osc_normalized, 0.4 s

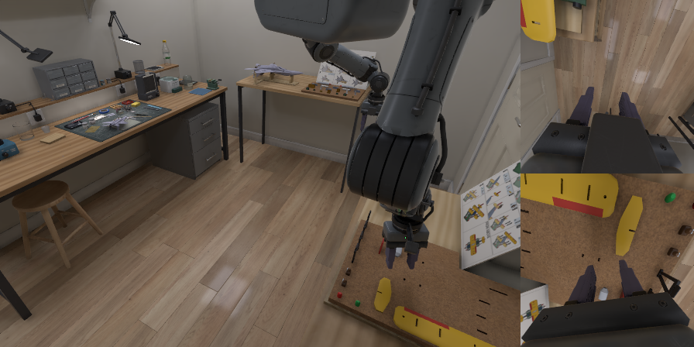R 129 -273 913, 6 -13 -99, -81 57 -12, 43. L 564 274 991, 0 0 -100, -53 85 0, 48. Base. Camera -459 -547 1534, 41 73 -55, 87 -48 1

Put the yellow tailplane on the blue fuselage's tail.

[-0.232, -0.052, -0.142, 0.188, 0.055, -0.550, 0.09, 0.000, 0.000, 0.000, 0.000, 0.000, 0.000, -0.02, 0.000, 0.000, 0.000]
